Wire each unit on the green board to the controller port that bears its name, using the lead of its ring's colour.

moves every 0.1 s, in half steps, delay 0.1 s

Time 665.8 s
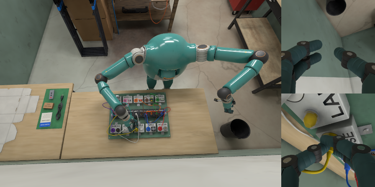C568 R483769286538584462541521589000t500494642i512496643m488513647e419725370 L658736318562577483543485589019t500518645i512483646m488482647e673670378

Rt500501499i500509501m500493496
Rt500489503i500520504m500503499
Rt500487503i500519504m500504499
Rt500487503i500514503m500504500
Rt500493501
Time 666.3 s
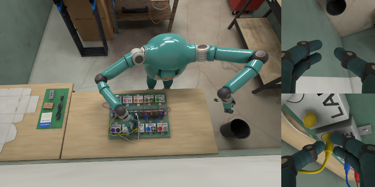C568 R483769286538585463541521589013t500484645i512513646m488516646e419725370 L658736318562577483543485589019t500518645i512483646m488482647e673670378

Rt500498500m500501500
Rt500501500i500502500
Ri500502500
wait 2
R496482506
R489464512i500501501
R485450513
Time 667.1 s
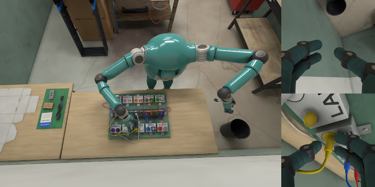C568 R483767287538585463541521589019t500481646i512518646m488518646e419724370 L658736318562577483543485589019t500518645i512483646m488482647e673670378

R485440513i500499500
R487426511i500499500
R490416509
R492406509
R494404506
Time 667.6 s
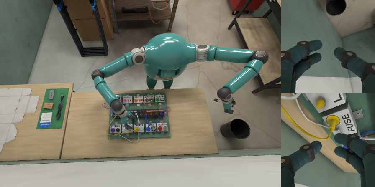C568 R479749290538585462541521589019t500481646i512518647m488518646e416714373 L658736318562577483543485589019t500518645i512483646m488482647e673670378

R493404504
R493412504e505460490
R495428504
R499448503
R498474501
